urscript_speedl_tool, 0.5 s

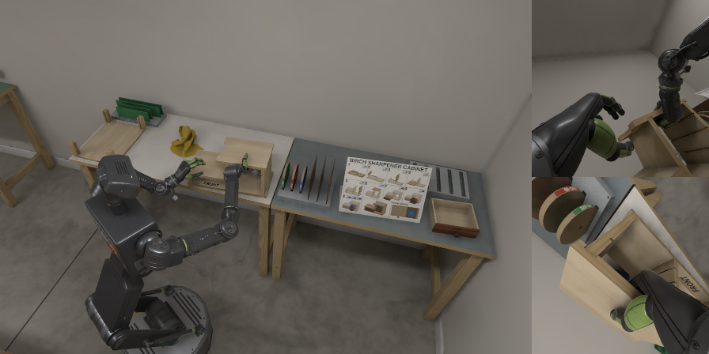R -87 1305 1417, 17 -8 98, 9 99 7, 12, tips 15 30 124, 19 57 125, 4 57 125, -12 55 121, -29 53 109. L -316 1309 1341, 82 26 52, -22 97 -13, 51, tips 15 -14 124, 24 -80 125, 6 -79 125, -10 -41 66, -21 -39 59. Base. Camera 1528, 1 71 70, 100 -1 0

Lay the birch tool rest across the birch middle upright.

speedl(in_tool([0.000, 0.001, 0.007, -0.01, 0.00, 0.00]), a=5) # right
rq_move(255) # right
set_thumb([0.002, -0.049, 0.024]) # right
set_index([0.000, 0.032, 0.017]) # right
set_middle([-0.002, 0.013, 0.007]) # right
set_ring([-0.001, 0.006, 0.003]) # right
set_little([0.000, 0.000, 0.000]) # right
speedl(in_tool([0.000, 0.000, 0.000, 0.00, 0.00, 0.00]), a=5) # left
rq_move(120) # left
set_thumb([0.000, 0.000, 0.000]) # left
set_index([0.000, 0.000, 0.000]) # left
set_middle([0.000, 0.000, 0.000]) # left
set_ring([0.000, 0.000, 0.000]) # left
set_little([0.000, 0.000, 0.000]) # left
set_base([0.000, 0.000, 0.000])
